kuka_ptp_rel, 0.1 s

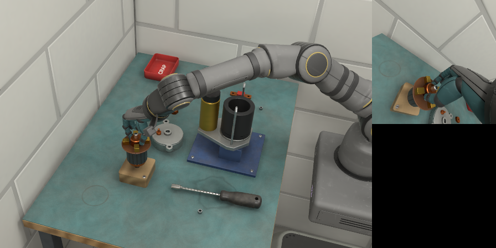R joints -9 49 35 56 -61 65 69, 629 210 130, 0 -1 -100, 94 -35 0, 11, tips 13 23 104, 13 56 105, 5 38 53. Torso joints 464. Base. Camera 320 977 901, 18 -73 -66, -96 -27 4

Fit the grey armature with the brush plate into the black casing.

PTP_REL {A1 -0.37, A2 -0.53, A3 0.21, A4 -1.96, A5 0.69, A6 1.74, A7 -1.66}
GRIP(0.0)
